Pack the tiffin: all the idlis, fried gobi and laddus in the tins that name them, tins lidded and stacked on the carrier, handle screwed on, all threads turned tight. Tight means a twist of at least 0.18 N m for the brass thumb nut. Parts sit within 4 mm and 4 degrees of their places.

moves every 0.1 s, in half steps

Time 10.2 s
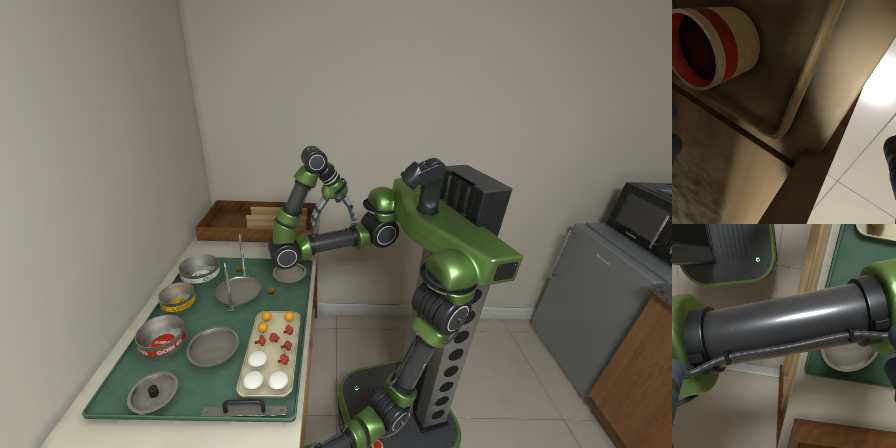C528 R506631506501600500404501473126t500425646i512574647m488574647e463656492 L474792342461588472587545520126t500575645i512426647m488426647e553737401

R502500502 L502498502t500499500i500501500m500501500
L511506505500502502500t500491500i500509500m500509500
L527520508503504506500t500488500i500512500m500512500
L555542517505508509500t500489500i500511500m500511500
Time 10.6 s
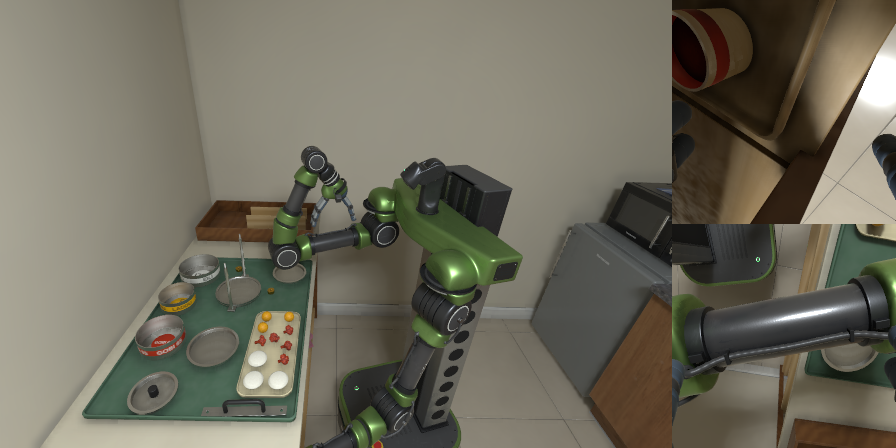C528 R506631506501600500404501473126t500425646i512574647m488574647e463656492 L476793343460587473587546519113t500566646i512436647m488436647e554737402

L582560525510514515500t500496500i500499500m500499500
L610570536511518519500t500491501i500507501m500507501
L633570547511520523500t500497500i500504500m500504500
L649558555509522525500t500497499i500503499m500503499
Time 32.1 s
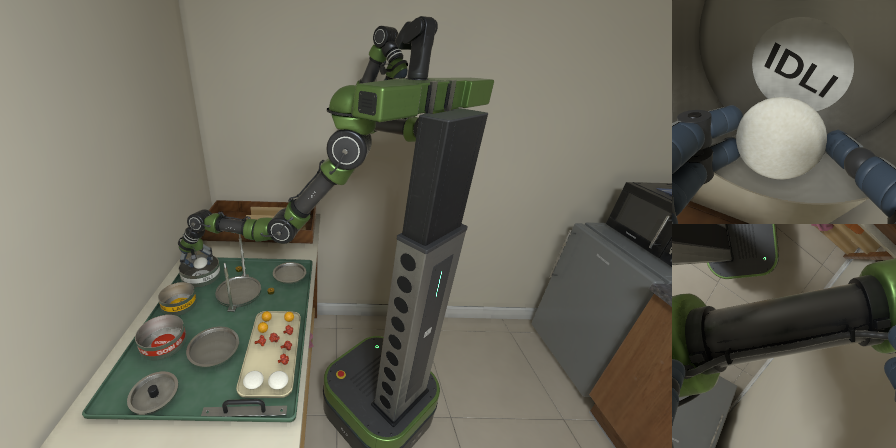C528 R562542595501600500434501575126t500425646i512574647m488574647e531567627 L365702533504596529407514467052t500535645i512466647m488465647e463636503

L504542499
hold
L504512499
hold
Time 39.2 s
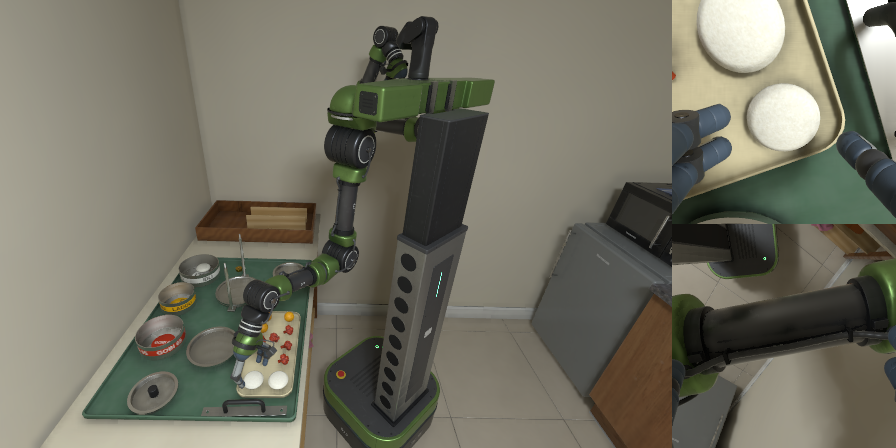C528 R563542595501600500434501575126t500425646i512574647m488574647e532567627 L450701403501600500454500411069t500544646i512458647m488458647e512654484

L503544504
L505534507m500499500
L510522513
L512512517
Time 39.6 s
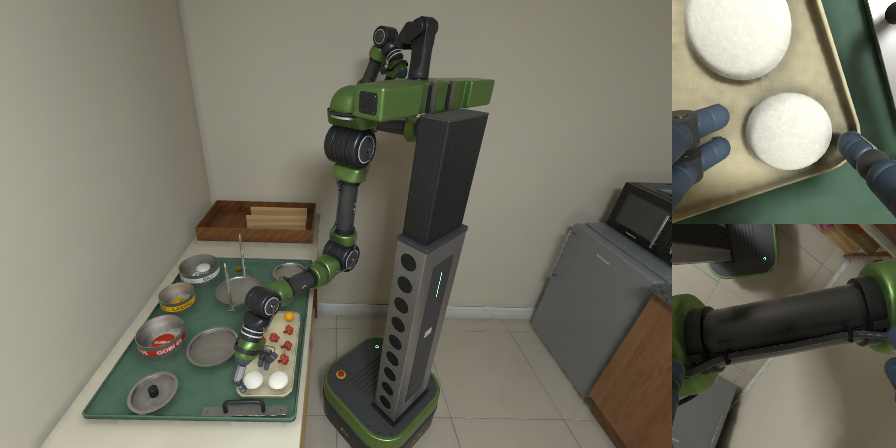C528 R563542595501600500434501575126t500425646i512574647m488574647e532567627 L451706404501600500454500411070t500544645i512457647m488457647e513654485

L510510515
L507512509
L505512505
hold
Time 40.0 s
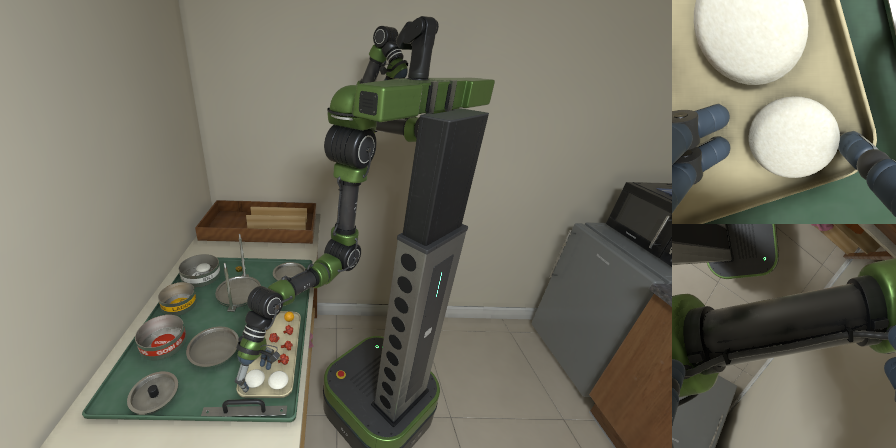C528 R563542595501600500434501575126t500425646i512574647m488574647e532567627 L451708406500600500454500411070t500544645i512457647m488457647e515654487

hold
hold
hold
hold
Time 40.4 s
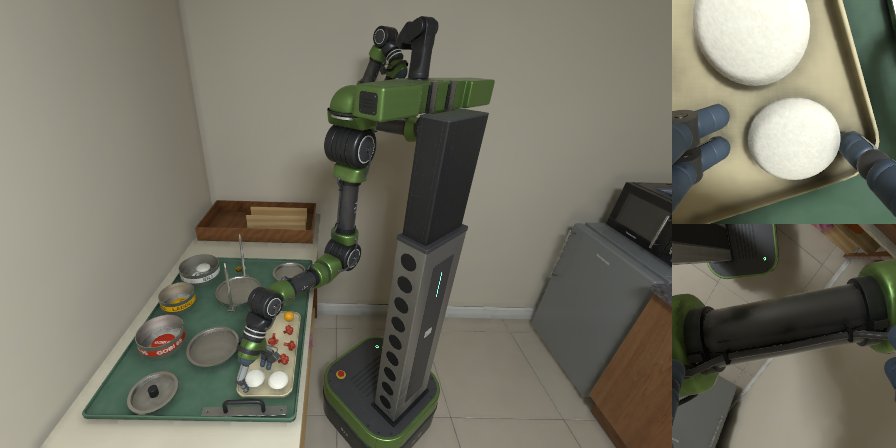C528 R563542595501600500434501575126t500425646i512574647m488574647e532567627 L451708406500600500454500411070t500544645i512457647m488457647e515654487

hold
hold
hold
hold
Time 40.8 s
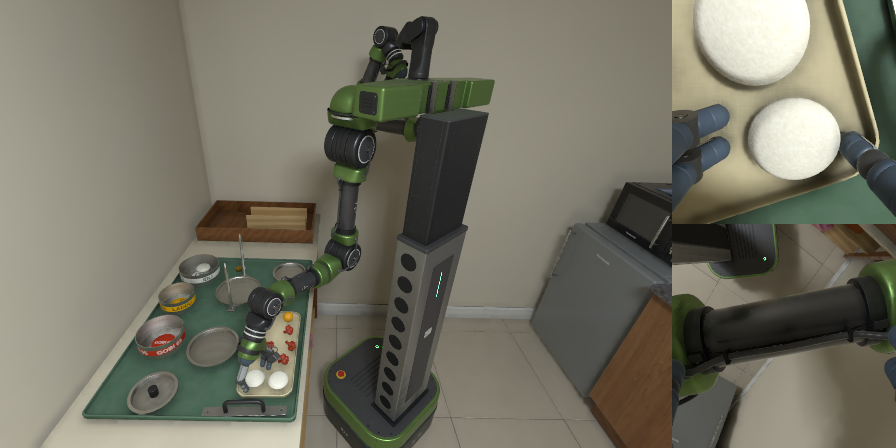C528 R563542595501600500434501575126t500425646i512574647m488574647e532567627 L451708406500600500454500411070t500544645i512457647m488457647e515654487

hold
hold
hold
hold
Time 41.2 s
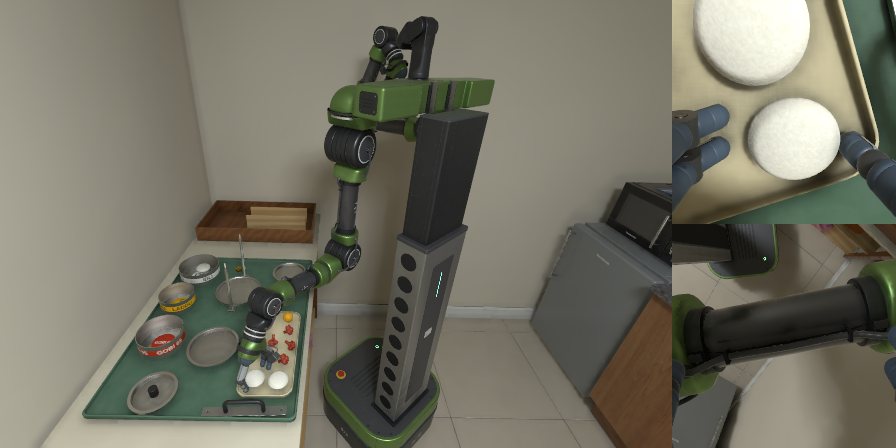C528 R563542595501600500434501575126t500425646i512574647m488574647e532567627 L451708406500600500454500411070t500544645i512457647m488457647e515654487

hold
Lt500495500i500505500m500505500
hold
Lt500495500i500505500m500505500
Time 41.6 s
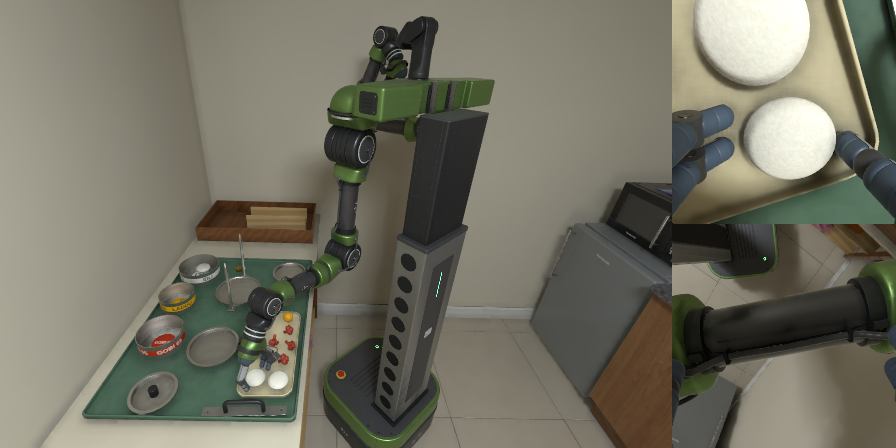C528 R563542595501600500434501575126t500425646i512574647m488574647e532567627 L451708406500600500454500411063t500541646i512461647m488461647e515654487

Lt500495500i500505500m500505500
Lt500495500i500505500m500505500
Lt500495500i500505500m500505500
Lt500495500i500505500m500505500
Lt500499500i500501500m500505500
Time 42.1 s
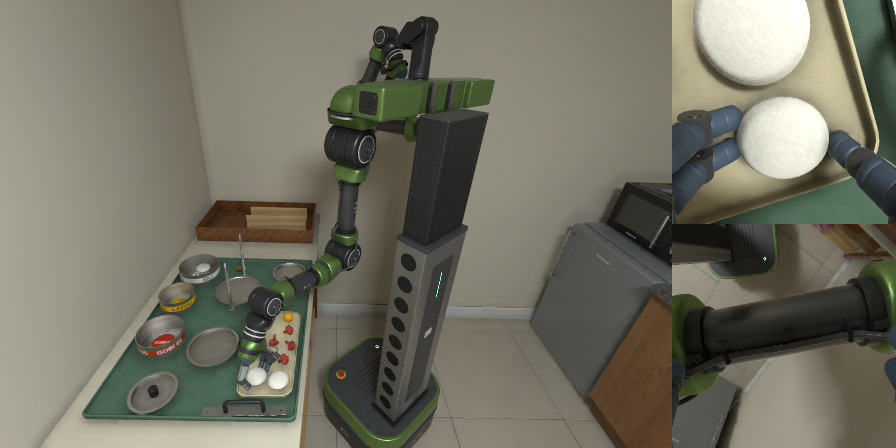C528 R563542595501600500434501575126t500425646i512574647m488574647e532567627 L452708406500600500454500411053t500536646i512466647m488466647e515654487

Lt500498500i500502500m500502500
Lt500496499i500503499m500502499
L502490500
L502472500t500495499m500503499
L500452500i500503500
L497438504
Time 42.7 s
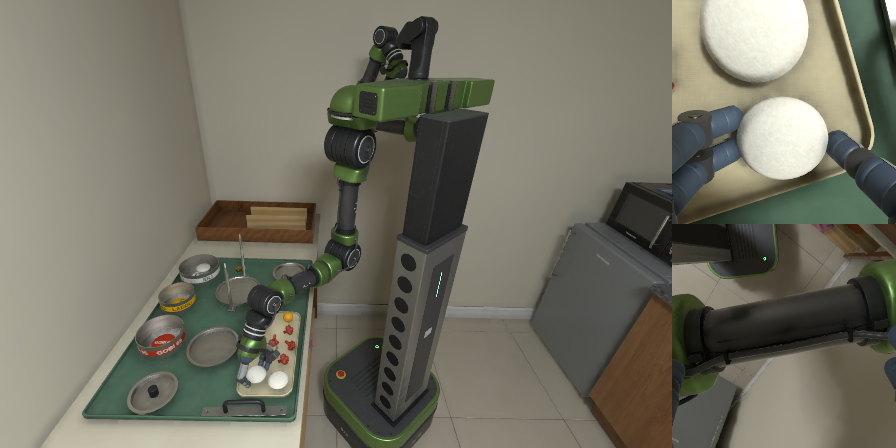C528 R563542595501600500434501575126t500425646i512574647m488574647e531567627 L451706406500600500454500411052t500535645i512466646m488466646e515654487

L482434515
L460440534502504500500
L435454555502508498500
L409468575504512497500
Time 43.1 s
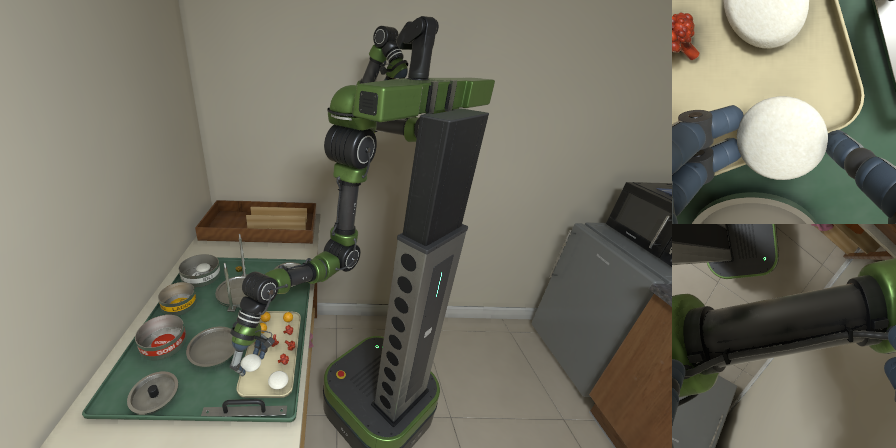C528 R563542595501600500434501575126t500425646i512574647m488574647e531567627 L448697408500600500453500412052t500535645i512466647m488466646e514654486

L393480589504514497500
L384484596504514497500
L380488601504514497500
L378488601504514499500
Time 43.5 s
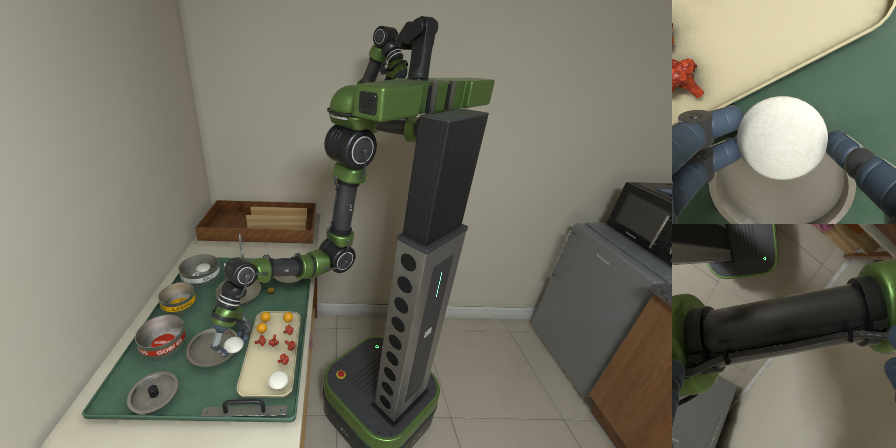C528 R563542595501600500434501575126t500425646i512574647m488574647e531567627 L430694423503600501446503416051t500535645i512466647m488466646e509653484

L378488601504514499500
L378488601504514499500
L379488605504514497500
L383488608506516497500
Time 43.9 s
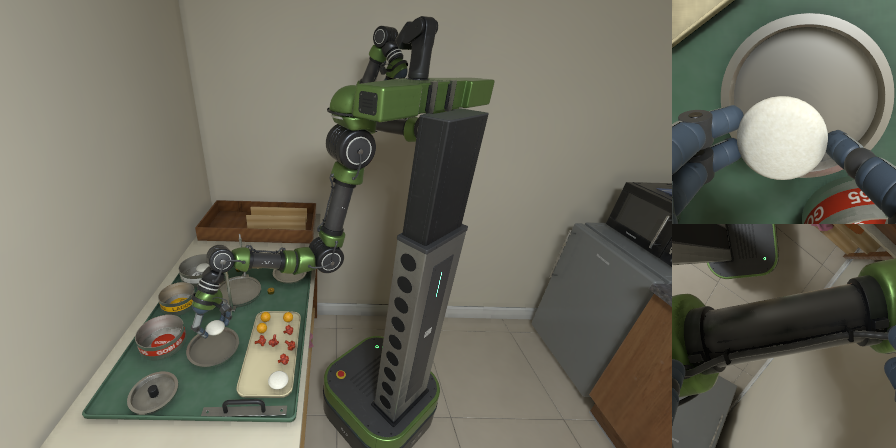C528 R563542595501600500434501575126t500425646i512574647m488574647e531567627 L411693438504600503440505420051t500535645i512466647m488466646e499652482

L392486615506516497500
L401486622506516499500
L415486632504514499500
L426486641504514499500
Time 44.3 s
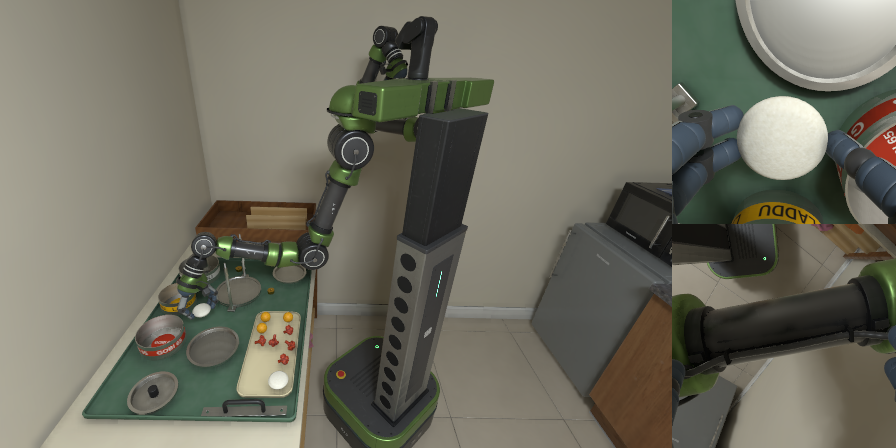C528 R562542595501600500434501575126t500425646i512574647m488574647e532567627 L395691456506600505434507425051t500535645i512466647m488466646e487649484

L437486646504514499500
L445488649504514497500
L449488650504514497500
L449488650504516497500
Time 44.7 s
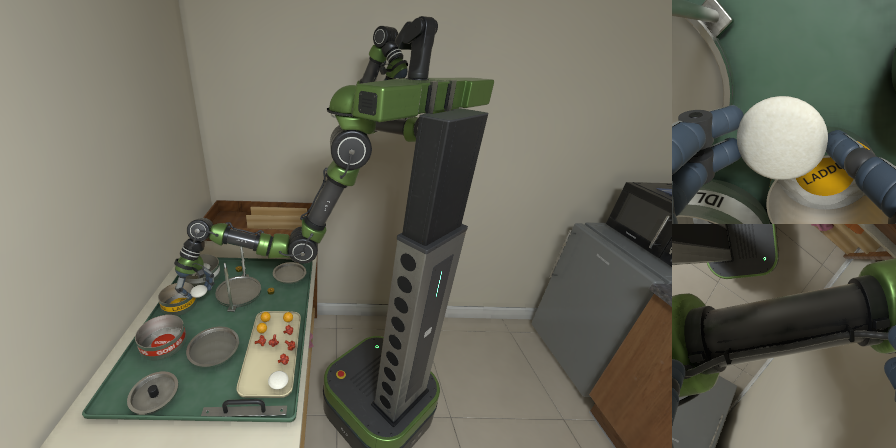C528 R563542595501600500434501575126t500425646i512574647m488574647e532567627 L386690479508600506429509430051t500535645i512466647m488466646e480646489

L450488652506516497500
L450488652506514497500
L451486650506514497500
L453486644504514499500
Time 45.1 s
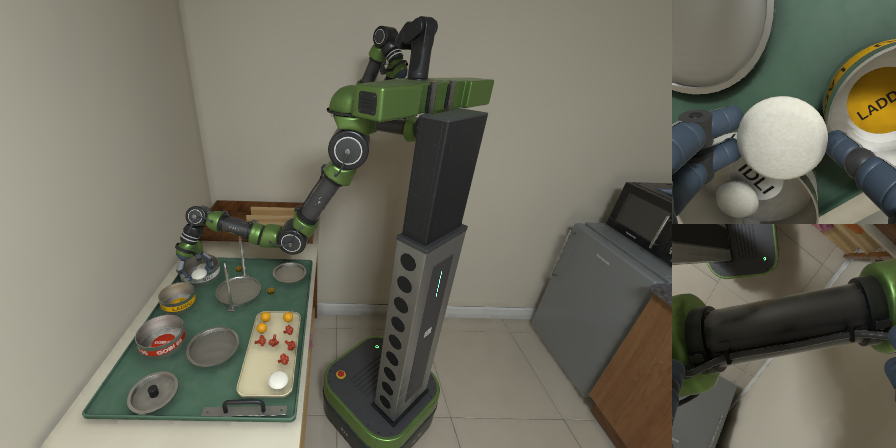C528 R562542595501600500434501575126t500425646i512574647m488574647e531567627 L378688501510599507424512436051t500535645i512466647m488466646e471642496

L459488629504512499500
L467490603502510500500
L478492574502506500500
L489494542502504500500
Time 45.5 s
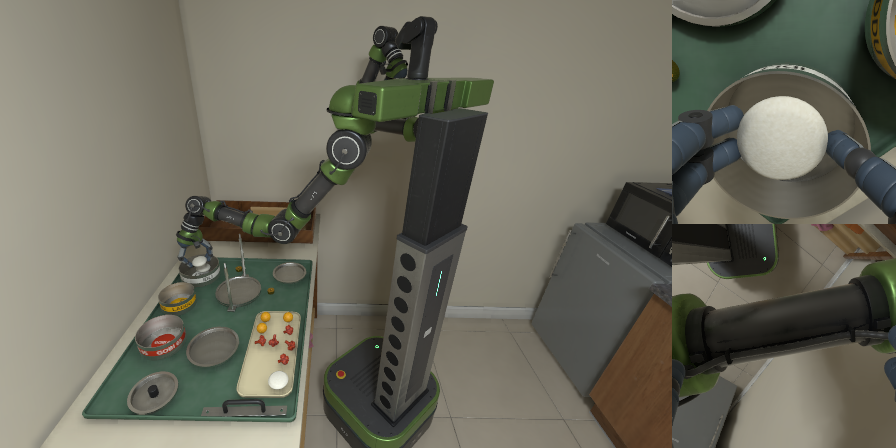C528 R562542595501600500434501575126t500425646i512574647m488574647e531567627 L372687519511599507420513441051t500535645i512466647m488466646e464636503

hold
L501496506
hold
hold
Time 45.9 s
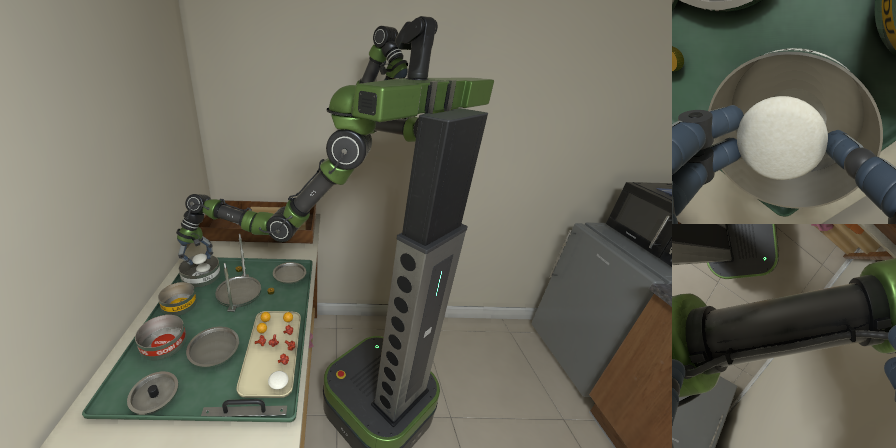C528 R563542595501600500434501575126t500425646i512574647m488574647e531567627 L371687521511599508420514442051t500535645i512466647m488466646e463635504

hold
L504516501
L504536501
L504560501
L504572501
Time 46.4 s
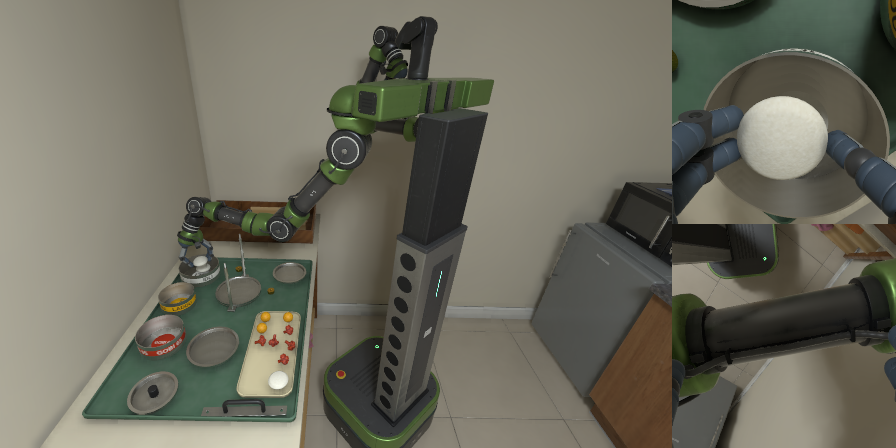C528 R563542595501600500434501575126t500425646i512574647m488574647e531567627 L371691522511599508420514442051t500535645i512466647m488466646e463636504

L504572499
L504564499
L504552499500500502500
L504540499
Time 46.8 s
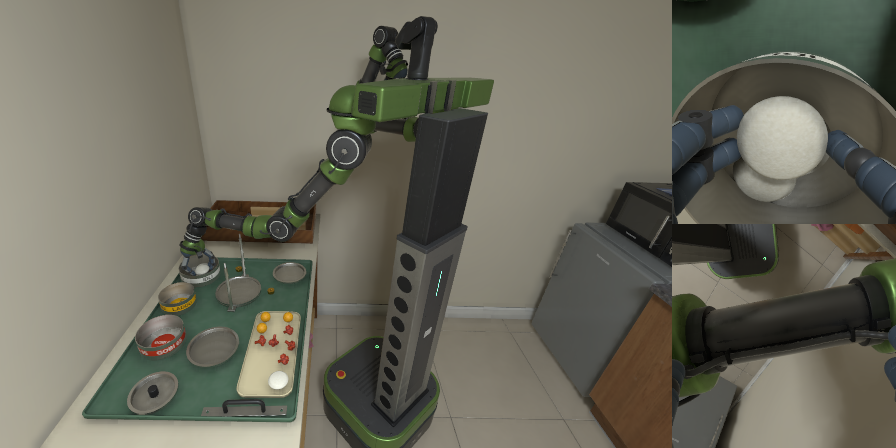C528 R562542595501600500434501575126t500425646i512574647m488574647e531567627 L371702522512599508420514442051t500535645i512466647m488466646e462635504

L504526499
hold
hold
hold
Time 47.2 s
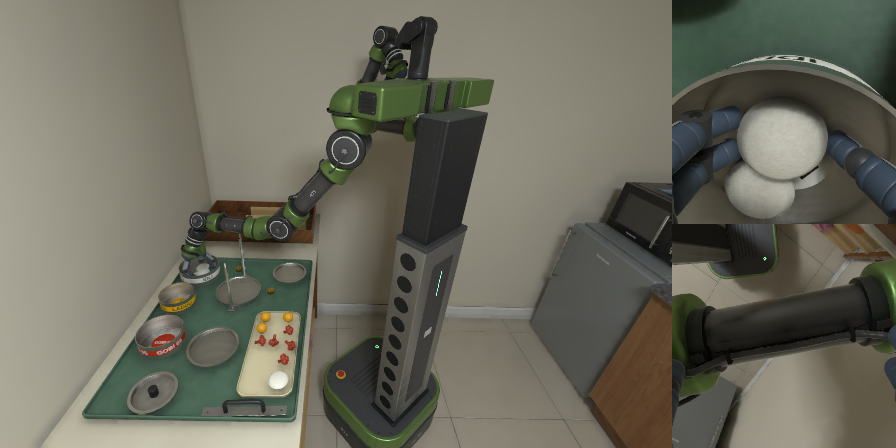C528 R563542595501600500434501575126t500425646i512574647m488574647e531567627 L371705522511599508420514442051t500535645i512466647m488466646e462635504

hold
Lt500497500m500502500
Lt500499500i500501500m500501500
Lt500501500i500499500m500499500
L502492500t500502500i500498500m500498500
L502474500t500503500i500497500m500497500
L504450497
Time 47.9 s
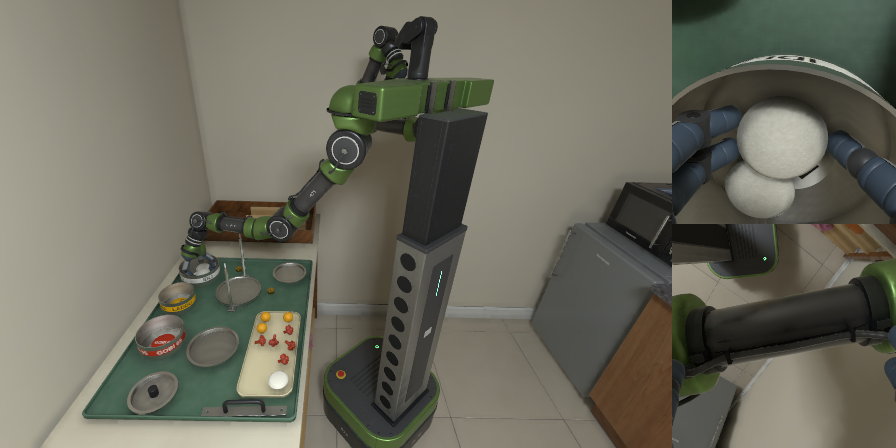C528 R563542595501600500434501575126t500425646i512574647m488574647e531567627 L371705522511599508420514442055t500537645i512465647m488464646e462635504

L507424491i500498500
L513410478500496500500
L529416446498484500500
L544434409498470500500
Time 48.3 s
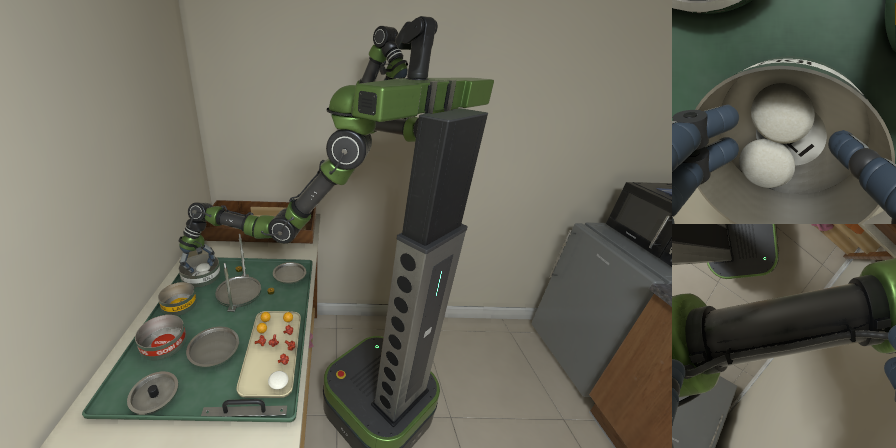C528 R563542595501600500434501575126t500425646i512574647m488574647e531567627 L372693519510599508421513440058t500538645i512463647m488463646e465637503

L559456379496460501500
L567470364496456501500
L570478358496454499500
L572482355496454499500
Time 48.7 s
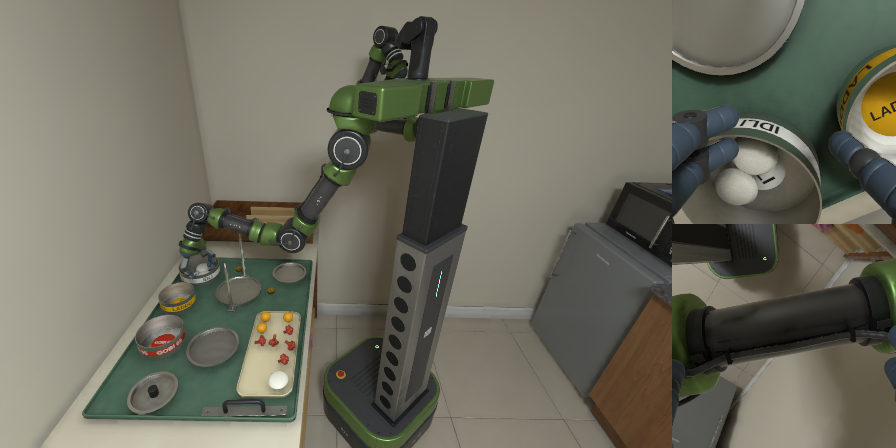C528 R563542595501600500434501575126t500425646i512574647m488574647e531567627 L381688500508599509435512425058t500538645i512463647m488463646e473643496

L572482355496454499500
L572482355494454501500
L572482355494454501500
L573482353494454499500
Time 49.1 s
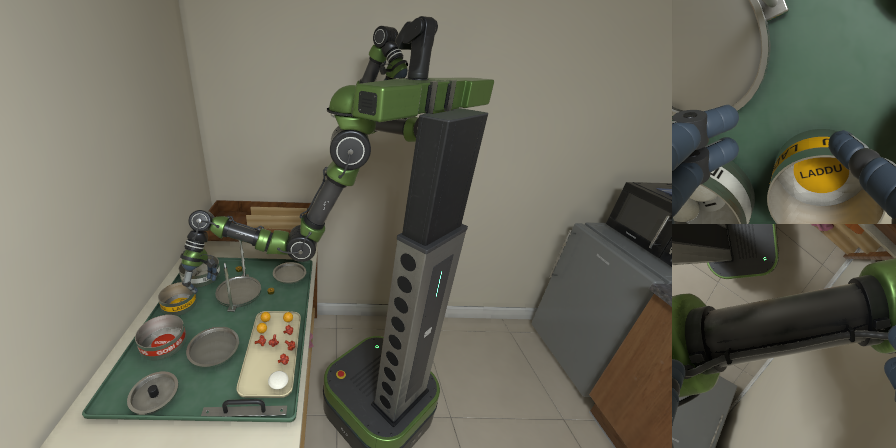C528 R563542595501600500434501575126t500425646i512574647m488574647e531567627 L391685478506599508455510411058t500538645i512463647m488463646e480647489

L575484355494454499500
L580486358494454499500
L589490365494452501500
L600496372494452501500
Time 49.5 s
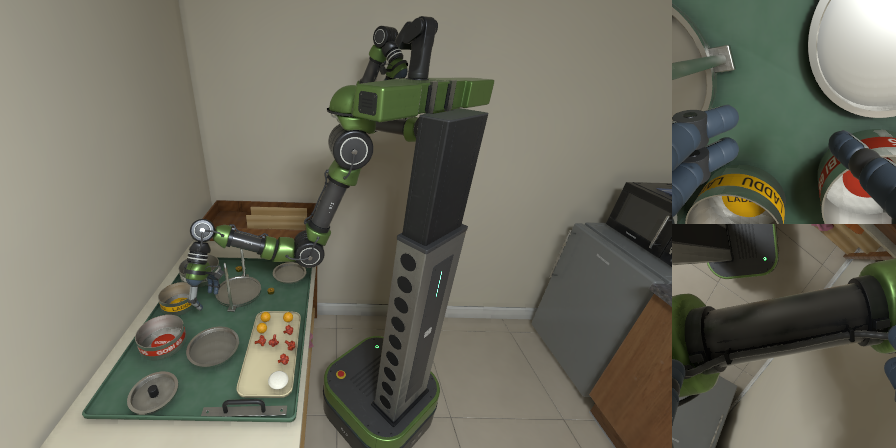C528 R563542595501600500434501575126t500425646i512574647m488574647e531567627 L402683457504600507478508403058t500538645i512463647m488463646e486649484

L611500382494452501500
L621506391496452501500
L626508399496454499500
L630510402496454499500
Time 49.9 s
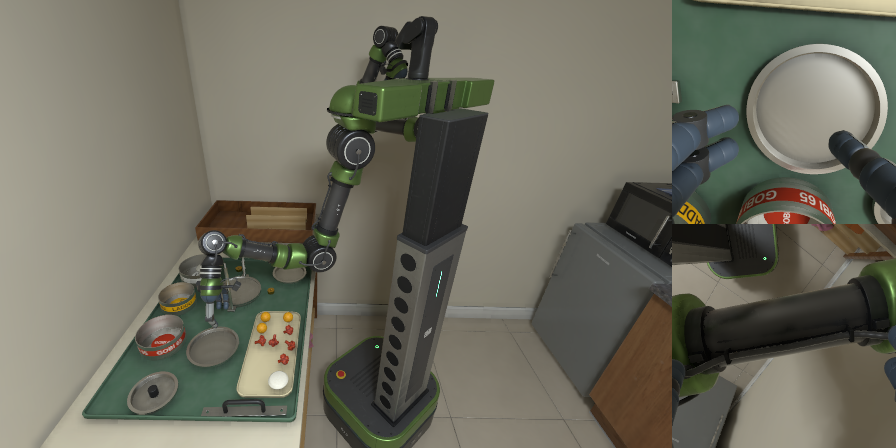C528 R563542595501600500434501575126t500425646i512574647m488574647e532567627 L419684439502600506503506400058t500538645i512463647m488463646e495651482

L632512404494454499500
L633514406494454499500
L633514408494454501500
L633512408494454501500
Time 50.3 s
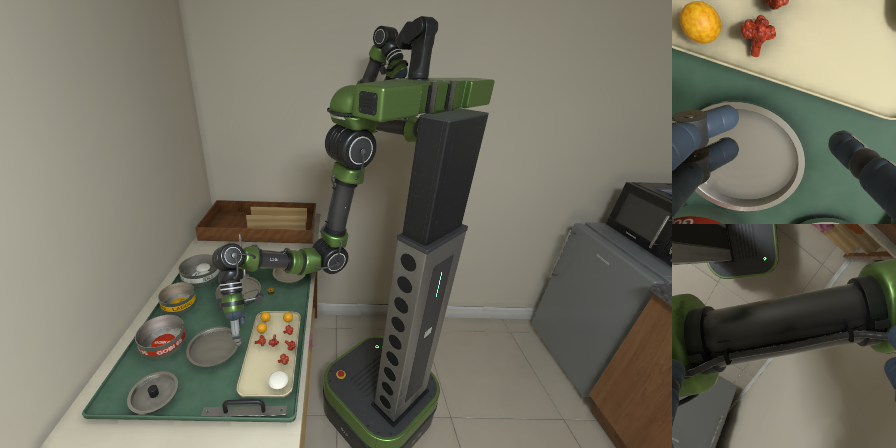C528 R563542595501600500434501575126t500425646i512574647m488574647e531567627 L438686424501600504527504404058t500538645i512463647m488463646e504653482

L635512407494454501500
L633514408494454499500
L627524410496456499500
L614534420496462499500
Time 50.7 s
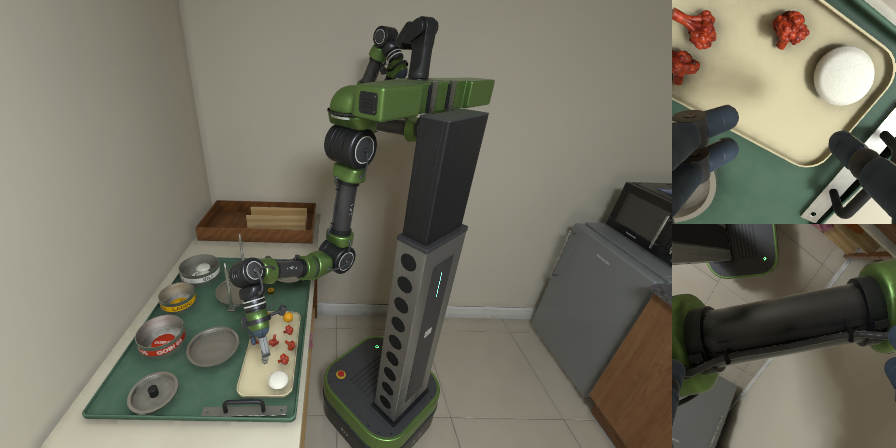C528 R563542595501600500434501575126t500425646i512574647m488574647e532567627 L458688410499600501549502413058t500538645i512463647m488463646e510653483

L583544443498474498500
L552548465
L524538485
L511522494498498500500
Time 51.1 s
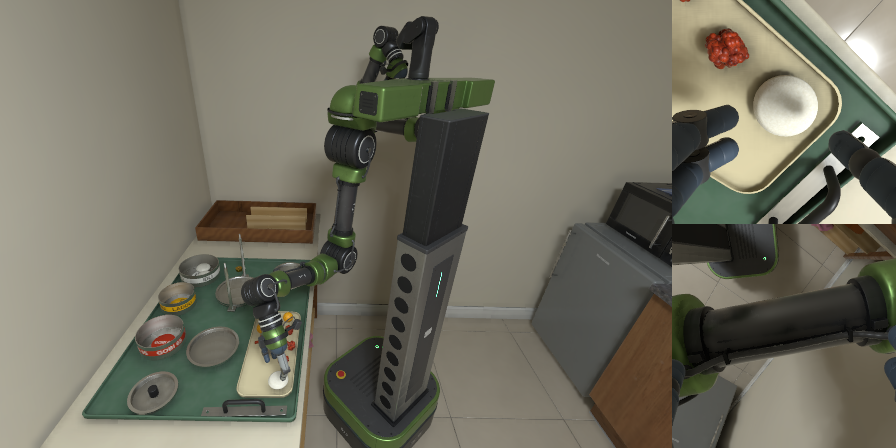C528 R563542595501600500434501575126t500425646i512574647m488574647e532567627 L468695403500600501558501419058t500538645i512463647m488463646e511654483

hold
hold
L502500500
hold
L502502500t500504500i500496500m500496500
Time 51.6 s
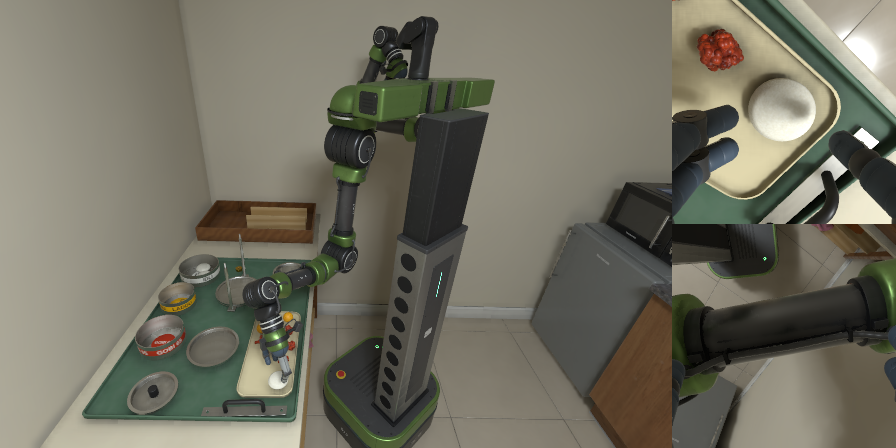C528 R563542595501600500434501575126t500425646i512574647m488574647e532567627 L468696403500600500559500419058t500538645i512463647m488463646e512654483

L502516500t500506500i500494500m500494500
L502532500
L502546500
L502550500
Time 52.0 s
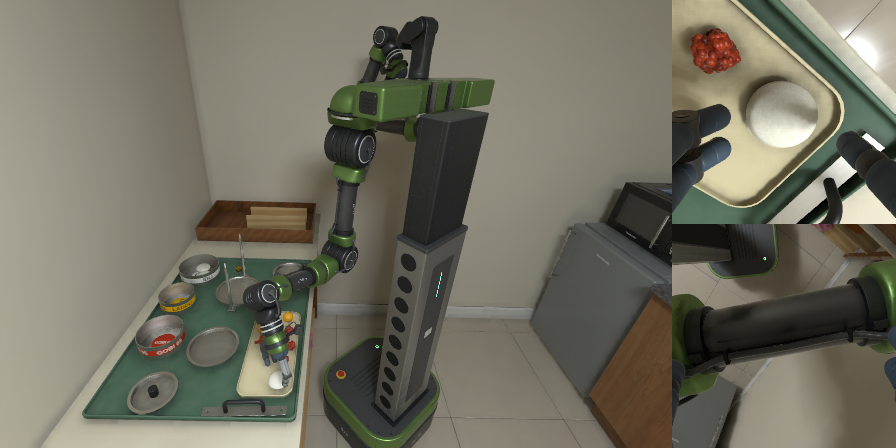C528 R563542595501600500434501575126t500425646i512574647m488574647e532567627 L468700403500600500558500419069t500543645i512458647m488458646e512654484

L498544502500500500500
L497534506
L493522511
L492514515
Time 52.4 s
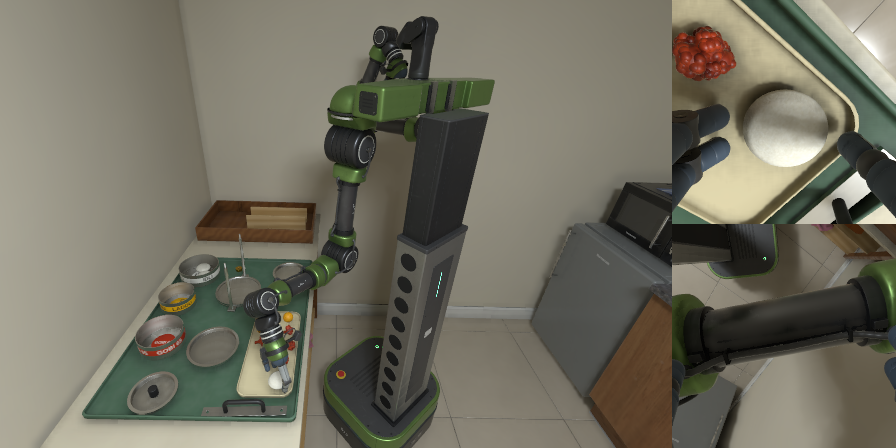C528 R563542595501600500434501575126t500425646i512574647m488574647e532567627 L468706403500600500558500419069t500544645i512457647m488457646e512654484

L492512515
L495514511
L499512504
hold
